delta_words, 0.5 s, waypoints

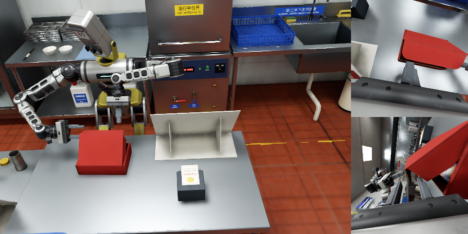R -511 914 1087, 100 0 -5, -2 92 -39, 40. L -324 881 1124, -2 82 -57, -100 0 4, 0. Base. Camera 1867, -3 61 79, 100 5 0

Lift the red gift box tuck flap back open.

R right 15 near 1 tipaway 0 L right 0 tipaway 0 B500500500
